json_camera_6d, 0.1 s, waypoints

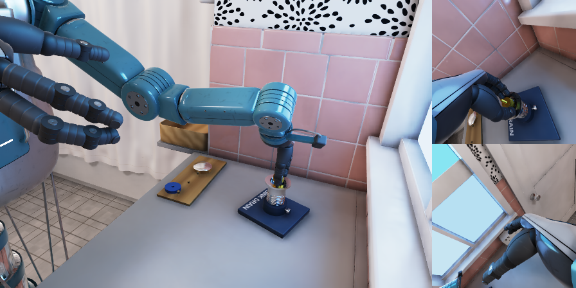R -110 -58 284, 83 13 54, 31 70 -64, 96, tips 15 -12 123, 21 106 124, 4 106 125. L 149 73 690, -3 90 43, -34 39 -86, 27, tips 15 -25 125, 24 -68 125, 7 -68 125. Base. Camera 469, 3 -90 -43
{"right": {"position": [-0.110, -0.058, 0.284], "rotation": [0.466, -0.703, -0.537, 0.312, 0.699, -0.644], "gripper": 0.096, "thumb": [0.015, -0.012, 0.123], "index": [0.021, 0.106, 0.124], "middle": [0.004, 0.106, 0.125]}, "left": {"position": [0.149, 0.073, 0.690], "rotation": [0.941, 0.166, -0.295, -0.338, 0.393, -0.855], "gripper": 0.027, "thumb": [0.015, -0.025, 0.125], "index": [0.024, -0.068, 0.125], "middle": [0.007, -0.068, 0.125]}, "base": [0.000, 0.000, 0.000]}

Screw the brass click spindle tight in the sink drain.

{"right": {"position": [-0.110, -0.058, 0.284], "rotation": [0.466, -0.703, -0.537, 0.313, 0.699, -0.643], "gripper": 0.096, "thumb": [0.015, -0.012, 0.123], "index": [0.021, 0.106, 0.124], "middle": [0.004, 0.106, 0.125]}, "left": {"position": [0.148, 0.074, 0.690], "rotation": [0.943, 0.166, -0.288, -0.331, 0.395, -0.857], "gripper": 0.027, "thumb": [0.016, -0.025, 0.125], "index": [0.024, -0.068, 0.125], "middle": [0.007, -0.068, 0.125]}, "base": [0.001, -0.001, 0.000]}
